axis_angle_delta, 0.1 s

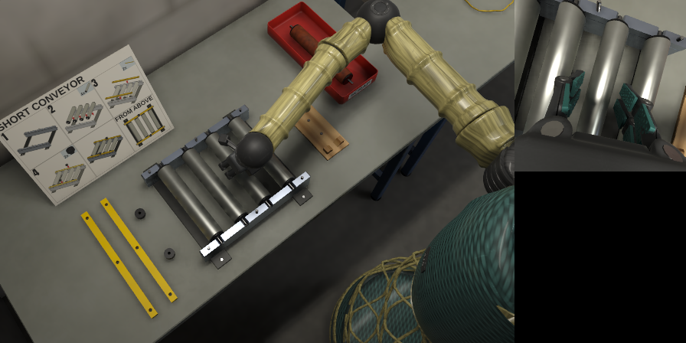R 730 -141 94, 32 -19 -93, -52 -86 -1, 62. Base. Camera 457 398 1371, 15 -38 -91, -94 -35 -1

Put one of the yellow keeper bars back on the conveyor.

position: 0.7 1.2 4.1; rotation: 0.97 -0.14 0.19 4.1; gripper: 4.6
base: 0.0 0.0 0.0
